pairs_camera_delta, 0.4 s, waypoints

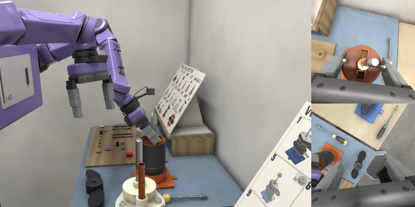R -164 14 714, 13 98 14, -66 19 -73, 94. L -8 112 952, 58 76 29, 15 25 -96, 84. Base. Camera 535, 0 -97 -26

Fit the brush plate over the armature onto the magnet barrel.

L: position x=+0 y=+0 z=+0 rotation rx=+0.0 ry=+0.5 rz=+0.1 grip=+10 | base forward=+0 left=+0 turn_left=+0.0
